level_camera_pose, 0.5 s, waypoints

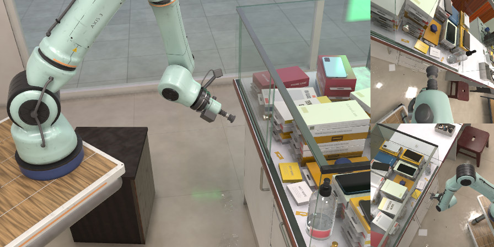R 97 709 1024, 81 58 -8, 39 -64 -66, 40. Camera 1693, -3 57 82, 100 6 0
R524677506581558492539436434040

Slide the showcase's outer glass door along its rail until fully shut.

R537692537600507505508411454040
